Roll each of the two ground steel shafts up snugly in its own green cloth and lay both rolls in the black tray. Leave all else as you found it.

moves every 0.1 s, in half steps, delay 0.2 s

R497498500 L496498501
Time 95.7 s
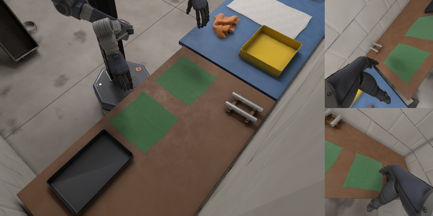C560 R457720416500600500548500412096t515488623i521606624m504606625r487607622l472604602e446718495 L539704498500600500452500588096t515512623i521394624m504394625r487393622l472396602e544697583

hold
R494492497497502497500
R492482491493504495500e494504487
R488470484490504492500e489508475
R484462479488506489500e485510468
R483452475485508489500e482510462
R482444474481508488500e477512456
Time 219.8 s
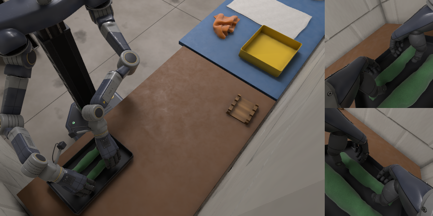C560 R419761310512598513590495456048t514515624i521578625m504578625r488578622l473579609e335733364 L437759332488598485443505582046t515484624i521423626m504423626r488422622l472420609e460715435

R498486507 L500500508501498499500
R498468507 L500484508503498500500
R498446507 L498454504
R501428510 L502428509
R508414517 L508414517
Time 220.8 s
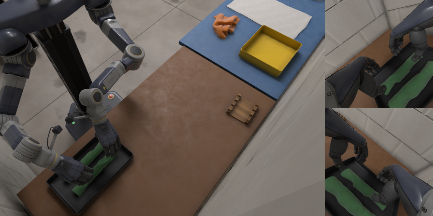C560 R423738319512598513590495456046t515516624i521577625m504577625r488578622l473580609e335725359 L441738340488598486443505582046t515484624i521423626m504423626r488422622l472420609e468707439

R530478557 L531482558
R517486536 L518488538
R506494516500500500500 L506494516
hold
hold
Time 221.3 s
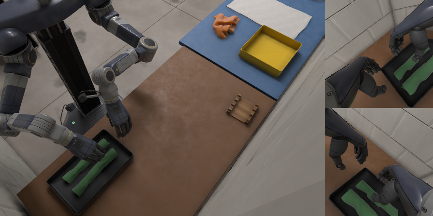C560 R432731336511598513590495456046t515516624i521577625m504577625r488578622l473580609e339723358 L451731358488598486443505582046t515484624i521423626m504423626r488422622l472420609e481708451

hold
hold
R501498504 L501498504
R503498506 L503498506
hold
L501500504
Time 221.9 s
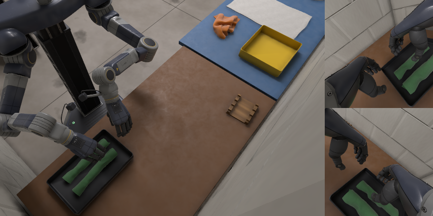C560 R432731336511598513590495456046t515516624i521577625m504577625r488578622l473580609e339723358 L451731358488598487443504582046t515484624i521423626m504423626r488422622l472420609e481708451

hold
hold
hold
hold
hold
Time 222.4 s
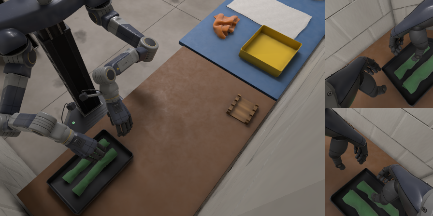C560 R433731336511598513590495456046t515516624i521577625m504577625r488578622l473580609e340723358 L451731358488598487443504582046t515484624i521423626m504423626r488422622l472420609e481709451

hold
hold
hold
hold
hold
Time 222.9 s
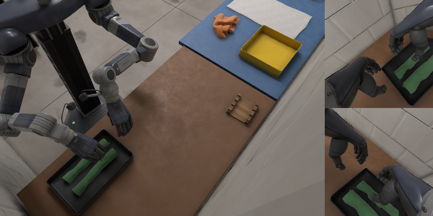C560 R433731336511598513590495456046t515516624i521577625m504577625r488578622l473580609e340723358 L451731358488598487443504582046t515484624i521423626m504423626r488422622l472420609e481709451

done
